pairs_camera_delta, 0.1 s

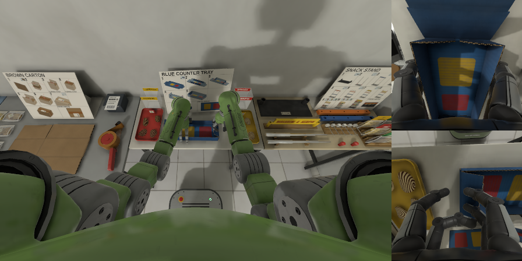R 152 -19 852, 1 47 88, -100 -1 1, 26, tips 18 -21 147, 18 21 147, -18 21 147, -18 23 104. L -72 -2 907, 0 47 88, 1 -88 47, 126, tips 18 75 147, 18 -73 146, -18 -75 146, -18 76 146. Base. Head 0 62. Camera 823, 0 -47 -88

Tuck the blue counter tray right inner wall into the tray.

R: position x=-12 y=+4 z=+7 rotation rx=+0.0 ry=-0.2 rz=+0.1 grip=+1 thumb thumb_x=+0 thumb_y=+0 thumb_z=-1 index index_x=+0 index_y=+0 index_z=+0 middle middle_x=+0 middle_y=+1 middle_z=+0 ring ring_x=+0 ring_y=-1 ring_z=-5 | L: position x=+0 y=+3 z=+3 rotation rx=+0.1 ry=-0.1 rz=+0.0 grip=-11 thumb thumb_x=+0 thumb_y=-6 thumb_z=+3 index index_x=+0 index_y=+6 index_z=+2 middle middle_x=+0 middle_y=+9 middle_z=+3 ring ring_x=+0 ring_y=-8 ring_z=+2 | base forward=+0 left=+0 turn_left=+0.0
